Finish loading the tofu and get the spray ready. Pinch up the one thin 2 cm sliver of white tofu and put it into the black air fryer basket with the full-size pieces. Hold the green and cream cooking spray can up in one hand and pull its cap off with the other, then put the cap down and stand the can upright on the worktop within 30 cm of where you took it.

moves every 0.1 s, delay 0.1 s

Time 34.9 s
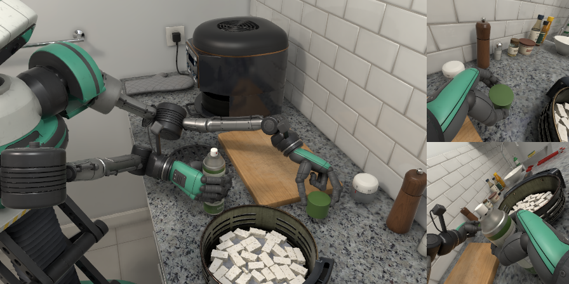C534 R508640421591523535537498407008t516534620i520558622m504556621r488558619l473573609e427591362 L563655413496573432401506511047t515483624i524421625m505422625r490457555l478458551e464639482

hold
hold
hold
L499501500
L499503500
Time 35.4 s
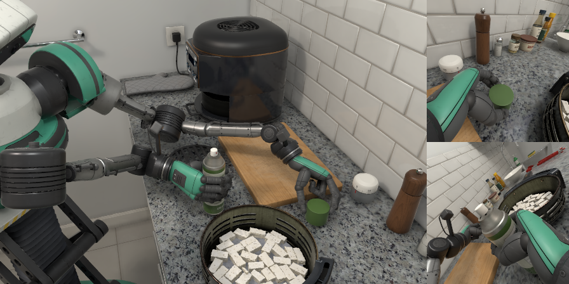C534 R508640421591523535537498407008t516534620i520558622m504556621r488558619l473573609e427591362 L563658413497573432401506511047t515483624i524421625m505422625r490457555l478458551e464640482

L500505500
L500505500
L500505500
L499505500
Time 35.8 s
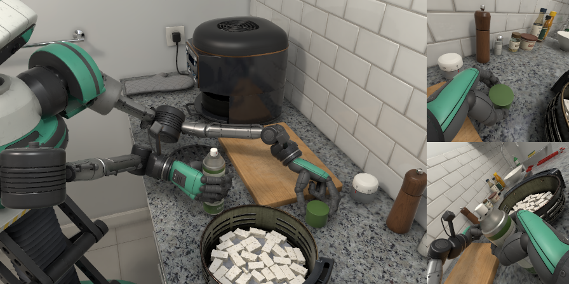C534 R508640421591523535537498407008t516534620i520558622m504556621r488558619l473573609e427591362 L563660413497573432401506511047t515483624i524421625m505422625r490457555l478458551e463640482

L499505500
Rt503529489i500487496r500498499l500498500 L500499500
L500499500
hold
